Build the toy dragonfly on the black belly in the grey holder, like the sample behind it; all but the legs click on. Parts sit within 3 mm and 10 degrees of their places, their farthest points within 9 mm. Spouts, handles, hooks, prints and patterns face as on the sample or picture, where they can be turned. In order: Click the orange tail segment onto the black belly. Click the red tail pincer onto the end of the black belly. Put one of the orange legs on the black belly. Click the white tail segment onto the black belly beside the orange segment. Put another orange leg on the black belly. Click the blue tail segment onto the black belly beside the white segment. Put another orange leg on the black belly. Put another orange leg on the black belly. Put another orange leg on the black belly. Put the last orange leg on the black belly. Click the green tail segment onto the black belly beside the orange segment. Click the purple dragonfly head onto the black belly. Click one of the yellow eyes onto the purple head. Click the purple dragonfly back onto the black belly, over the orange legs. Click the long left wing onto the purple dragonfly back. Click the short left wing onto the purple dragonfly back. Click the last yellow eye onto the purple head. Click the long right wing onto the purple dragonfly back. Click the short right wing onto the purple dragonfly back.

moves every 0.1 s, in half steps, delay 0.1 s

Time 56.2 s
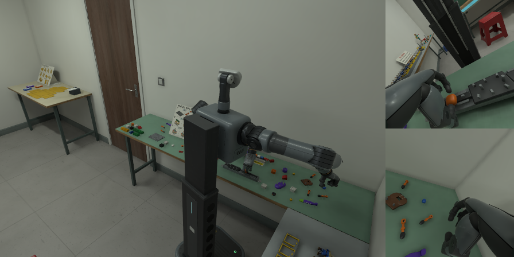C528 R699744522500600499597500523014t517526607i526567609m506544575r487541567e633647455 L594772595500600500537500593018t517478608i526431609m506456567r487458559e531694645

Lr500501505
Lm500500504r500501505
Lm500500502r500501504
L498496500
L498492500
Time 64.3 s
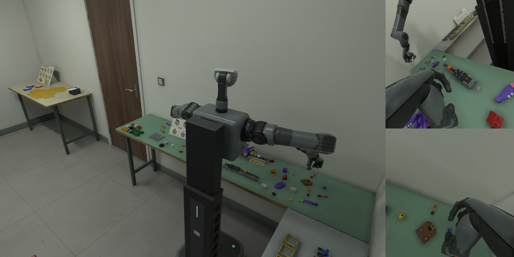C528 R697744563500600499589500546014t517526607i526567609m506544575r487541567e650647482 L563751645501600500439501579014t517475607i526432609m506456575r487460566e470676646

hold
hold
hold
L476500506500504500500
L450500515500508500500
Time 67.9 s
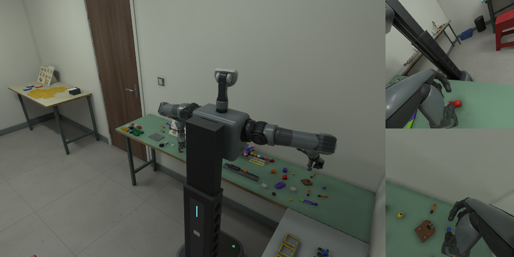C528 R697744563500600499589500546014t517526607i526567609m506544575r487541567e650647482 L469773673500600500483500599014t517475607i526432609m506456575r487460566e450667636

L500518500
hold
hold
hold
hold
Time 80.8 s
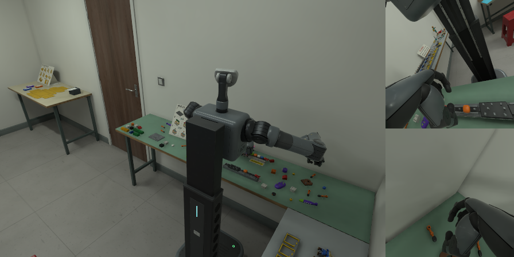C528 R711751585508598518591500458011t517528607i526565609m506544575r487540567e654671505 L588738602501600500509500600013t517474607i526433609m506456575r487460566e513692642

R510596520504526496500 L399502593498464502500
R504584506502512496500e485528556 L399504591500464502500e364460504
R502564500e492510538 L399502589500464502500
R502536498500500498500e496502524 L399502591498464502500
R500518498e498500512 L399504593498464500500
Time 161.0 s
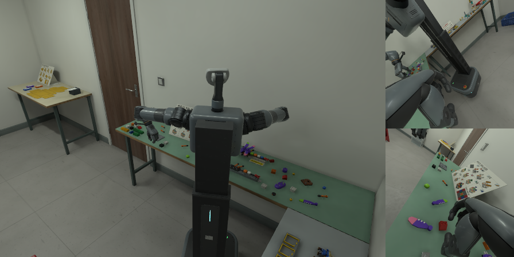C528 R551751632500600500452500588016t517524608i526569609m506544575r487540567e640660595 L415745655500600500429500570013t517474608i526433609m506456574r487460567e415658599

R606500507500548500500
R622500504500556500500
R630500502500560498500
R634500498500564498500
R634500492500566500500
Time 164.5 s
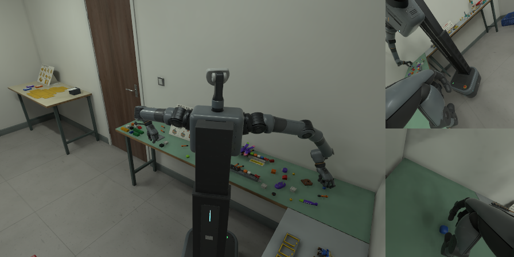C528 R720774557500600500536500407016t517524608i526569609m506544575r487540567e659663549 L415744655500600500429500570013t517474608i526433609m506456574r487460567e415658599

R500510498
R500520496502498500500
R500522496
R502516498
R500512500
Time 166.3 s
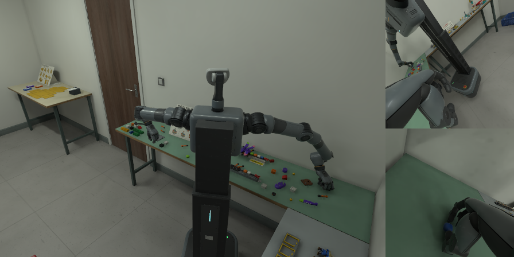C528 R721779556500600500537500407009t517528608i525564609m506544575r487540567e658667550 L415744655500600500429500570013t517474608i526433609m506456574r487460567e415658599

Rt500502500i500495500
Rt500503500i500495500
Rt500499500i500499500
Rt500503498i500497498m500500499r500500499
Rt501506497i500494496m500500497r500500497
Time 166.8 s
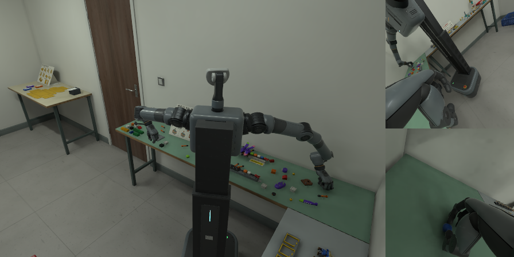C528 R720779556500600501537500407006t517529608i525558609m506544575r487540567e658667550 L415744655500600500429500570013t517474608i526433609m506456574r487460567e415658599

Rt501509496i499492495
Rm500500497r500500497
R500496500t501511496i499491495m500500497r500500497
R500474500m500500497
R498448500500502500500m500500497r500500497
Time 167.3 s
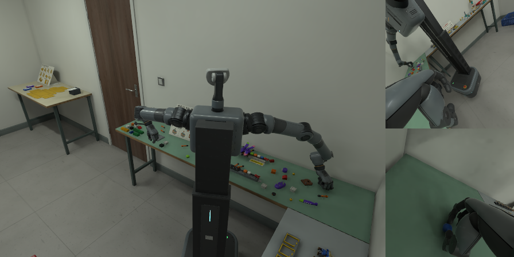C528 R720779557500600500537500407006t517529608i525558609m506544571r487540562e658667550 L415744655500600500429500570013t517474608i526433609m506456574r487460567e415658599

R488422502500504500500m500500497r500500497
R472408504500508500500
R442410513500518500500m500500497r500501497
R412424523500526500500
R390452529498532502500
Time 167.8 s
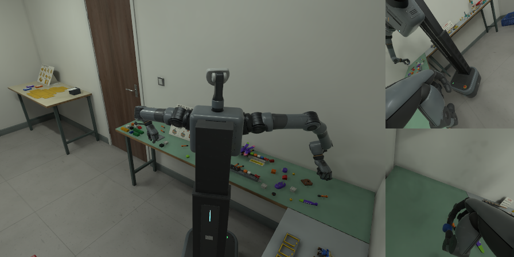C528 R712758559501600501528501404006t517529608i525558609m506544566r487541558e660647543 L415744655500600500429500570013t517474608i526433609m506456574r487460567e415658599

R378476532498536502500m500501498r500501499
R374494534498538502500
R372500534500540502500
R370502534500538502500
R370500534500538502500
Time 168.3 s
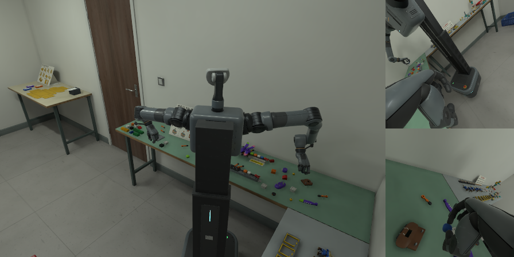C528 R679753567501600501495501400006t517530608i525558609m506545564r487542557e659639541 L415744655500600500429500570013t517474608i526433609m506456574r487460567e415658599

R372500534500538502500
R372500534500538502500
R370502534500540502500e502512518
R370502532500540502500e502514522
R372500534498538502500
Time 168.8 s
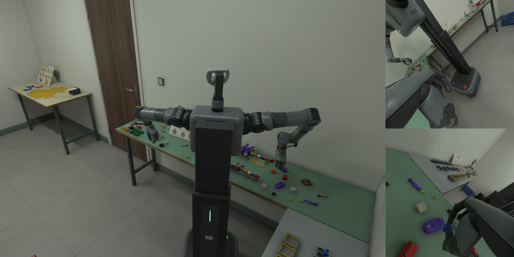C528 R646753576501600501461501408006t517530608i525558609m506545564r487542557e660641543 L415744655500600500429500570013t517474608i526433609m506456574r487460567e415658599

R372500534498538502500
R374506532500538502500
R380516529502536502500
R400532525500530502500
R422544519500522502500
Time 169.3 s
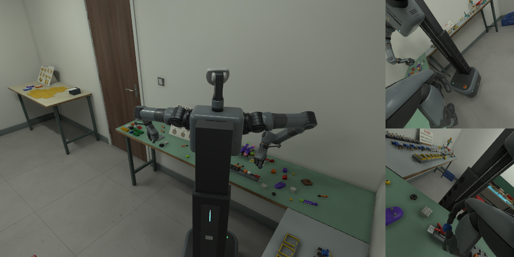C528 R613755584501600500433501426006t517530608i525558609m506545564r487542557e660649550 L415744655500600500429500570013t517474608i526433609m506456574r487460567e415658600

R454550511500514500500
R480548506e494532522
R496534500
R500516500502500502500
R500506500
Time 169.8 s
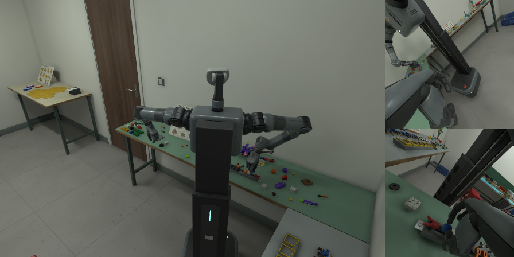C528 R604766587501600500427500432006t517530608i525558609m506545564r487542557e658660557 L415744655500600500429500570013t517474608i526433609m506456574r487460567e415658599

hold
hold
hold
R500504496
R500510494500498500500
R498512494
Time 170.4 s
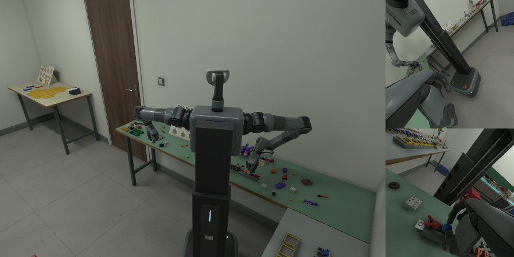C528 R604768586500600500427500432006t517530608i525558609m506545564r487542557e658661557 L415744655500600500429500570013t517474608i526433609m506456574r487460567e415658599

R496510496
R496508498
R496508500
R498506500
R502506500
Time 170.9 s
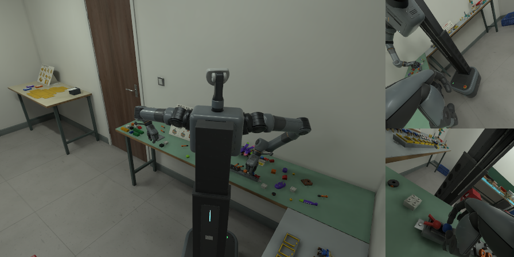C528 R603770586500600500427500431006t517530608i525558609m506545564r487542557e658662558 L415744655500600500429500570013t517474608i526433609m506456574r487460567e415658599

R502504500
R500504500
R500502500
hold
hold
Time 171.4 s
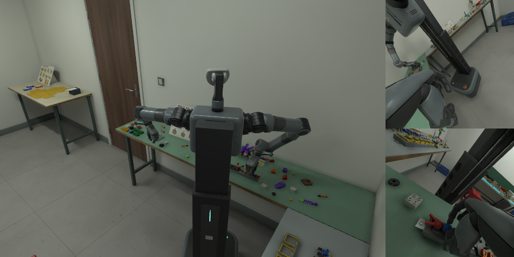C528 R604771586500600500427500431006t517530608i525558609m506545564r487542557e658663558 L415744655500600500429500570013t517474608i526433609m506456574r487460567e415658599

Rt501505498i500495498
Rt500501500i500499500
Rt500499500i500501500
Rt500498500i500502500
Rt500497500i500503500
Rt500495500i501507500m500499503r500499502
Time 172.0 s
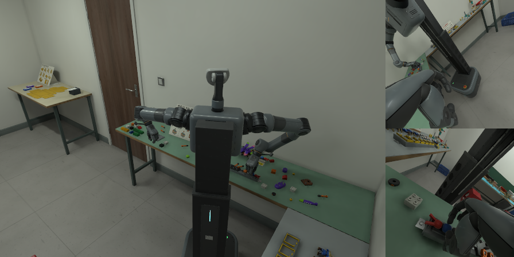C528 R604771586500600500427500431007t517529608i525560609m506545564r487542557e658663558 L415744655500600500429500570013t517474608i526433609m506456574r487460567e415658599

Ri500507500m500499506r500499505
Rt500498500m500498507r500498506
Rm500499507r500499506
Rm500500505r500499505
Rr500500504
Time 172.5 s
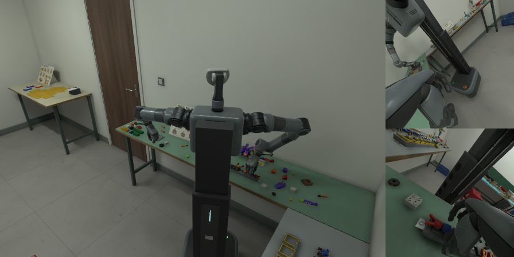C528 R604771586500600500427500431014t517525608i526567609m506543573r487540564e658663558 L415744655500600500429500570013t517474608i526433609m506456574r487460567e415658599

R500498500m500501502
R500492500m500500501
R500482500
R500480500
hold
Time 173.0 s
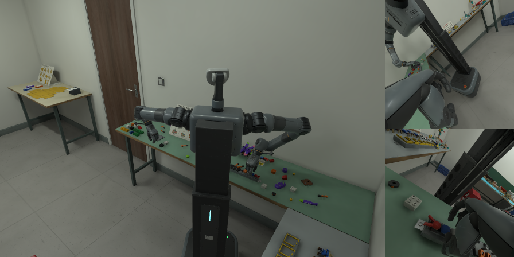C528 R604768586500600500427500431014t517525608i526567609m506544575r487540566e658662558 L415744655500600500429500570013t517474608i526433609m506456574r487460567e415658599

hold
hold
Rt501505500i500495500
hold
Ri499495500
Ri500495500
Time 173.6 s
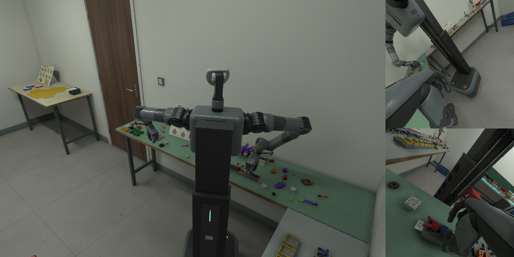C528 R604768586500600500427500431008t517529608i525563609m506544575r487540567e658661557 L415744655500600500429500570013t517474608i526433609m506456574r487460567e415658599

Rt500502500i500495500
Ri500495500
Rt500502499i500494499
Rt500503499i500495499
Rt500504500i500495500
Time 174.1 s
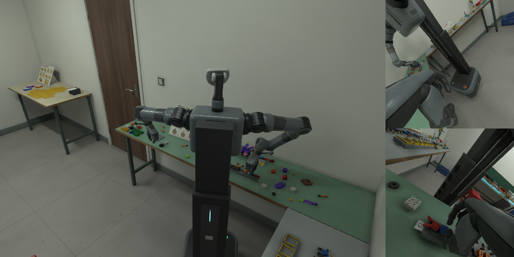C528 R604768586500600500427500431002t518532608i525555609m506544575r487540567e658661557 L415744655500600500429500570013t517474608i526433609m506456574r487460567e415658599

Rt500504500i500496500
Rt500504500
Rt500504500
Rt500504500
R502500498t500504500
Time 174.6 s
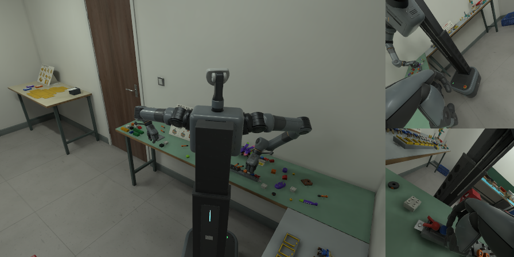C528 R604768586500600500427500431000t518537608i524551609m506544575r487540567e658661557 L415744655500600500429500570013t517474608i526433609m506456574r487460567e415658599

Rt500505500
R502500500t500502499i500497499
R502500500t500502498m500500497r500500498
R502502500r500500497
Rm500500497
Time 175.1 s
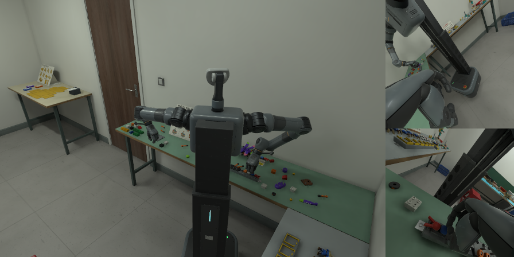C528 R604768586500600500427500431000t517539608i524550609m506544573r487540566e658661557 L415744655500600500429500570013t517474608i526433609m506456574r487460567e415658599

R500504500m500500497r500500497
R500506500
R500510500m500500498r500501498
R500512500
R500514498m500500499
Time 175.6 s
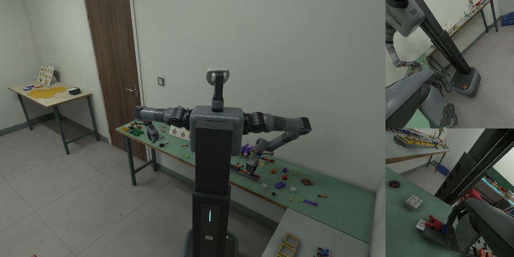C528 R604770586500600500427500431000t517539607i524550609m506544570r487541562e658662558 L415744655500600500429500570013t517474608i526433609m506456574r487460567e415658599

R500518498t501504499i500497498
R500522500t501507498i499494497m500500499r500500499
R500528500t501510497i499492496m500500497r500501498
R500532500r500500497
R502534500m500500497r500501497
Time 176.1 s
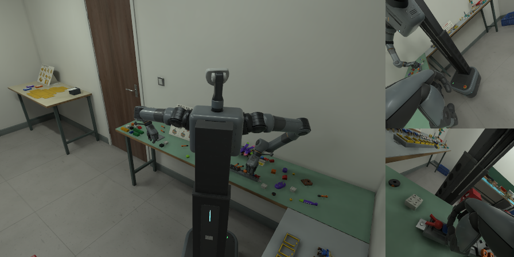C528 R604771586500600500427500431000t517539605i524549606m506544567r487542560e658663558 L415744655500600500429500570013t517474608i526433609m506456574r487460567e415658600

Rm500501498
hold
R502532500
Rm500500499r500501499
R502518500t502507499i500495499r500500499
R502490500t501500502i501504502m500499504r500499503
R510456496t500490504i501514503m500498508r500499505
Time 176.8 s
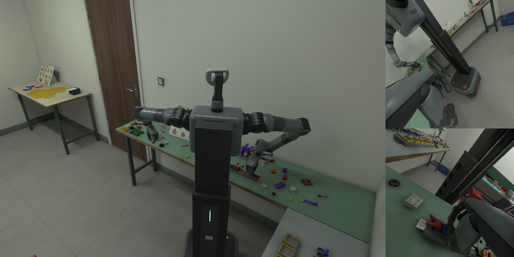C528 R604771585501600500427501431000t517539605i524549606m506545564r486543557e658663558 L415745655500600500429500570013t517474608i526433609m506456574r487460567e415658600

R524418490500498502500t500487502i501517502m500500507r500498508
R554414473500494500500m500500506r500498507
R587438455500492500500t500494500m500501504r500499505
R613466445498490500500 L500500500
R625488442498490500500
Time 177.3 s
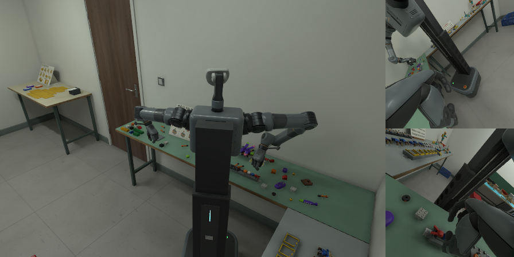C528 R615755580501600501430501429011t517527608i526566609m506544573r487540566e660647547 L415744655500600500429500570013t517474608i526433609m506456574r487460567e415658599

R629498442498490500500
R625500442500488500500
R623500442500488500500
R623500442500490500500
R625500442500490498500 L500500498
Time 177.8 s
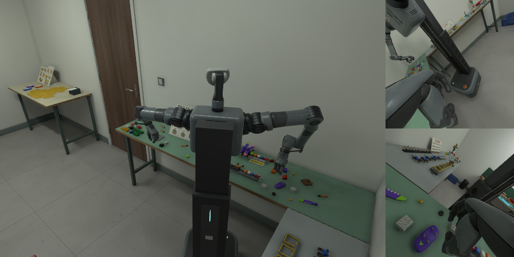C528 R652753563500600500438500421012t517527608i526566609m506544575r487540567e658635536 L415744655500600500429500570013t517474608i526433609m506456574r487460567e415658600

R625502442500488498500
R625502442500488500500
R623502442500488500500
R623510444500488498500
R619528445500490498500
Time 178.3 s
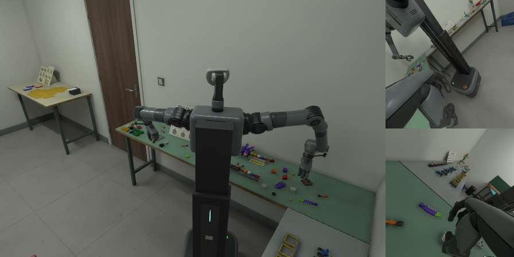C528 R682753549499600500445500416012t517527608i526566609m506544575r487540567e658636535 L415744655500600500429500570013t517474608i526433609m506456574r487460567e415658599

R599550453500492498500e510572526
R570572467500492498500
R542578485
R516572492
R504550498
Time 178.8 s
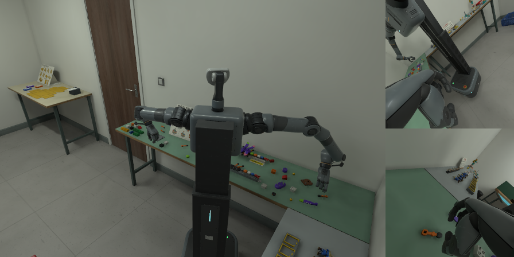C528 R705766538499600500451499413012t517527608i526566609m506544575r487540567e660656541 L416744655500600500429500570013t517474608i526433609m506456574r487460567e415658599

R498528500
R498512500
R498506502
hold
hold
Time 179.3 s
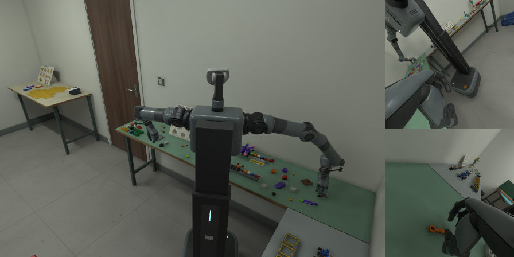C528 R706773538500600500452500413012t517527608i526566609m506544575r487540567e659663542 L415744655500600500429500570013t517474608i526433609m506456574r487460567e415658599

hold
R500510502500498500500
R500520504
R498526504
R498526502
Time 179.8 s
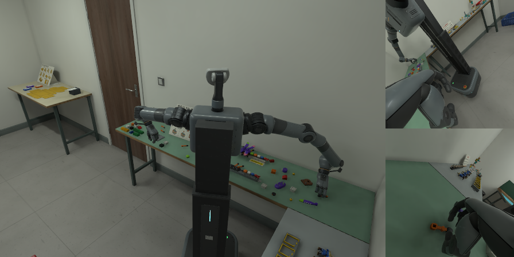C528 R706776538500600500452500412012t517527608i526566609m506544575r487540567e658666543 L415744655500600500429500570013t517474608i526433609m506456574r487460567e415658599

R500520500
R500512500
R500510500
R500510500
hold
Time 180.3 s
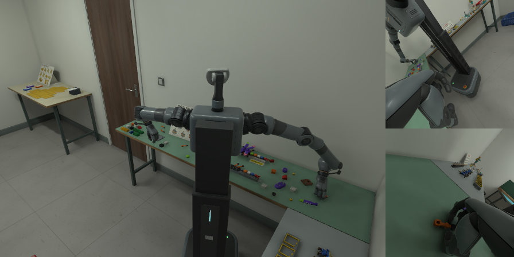C528 R706781539500600500452500412012t517527607i526566609m506544575r487540567e657672544 L415744655500600500429500570013t517474608i526433609m506456574r487460567e415658599

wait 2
Rt500503500i500497500
Rt500505500i499495500
hold
Ri499495500
Ri499495500
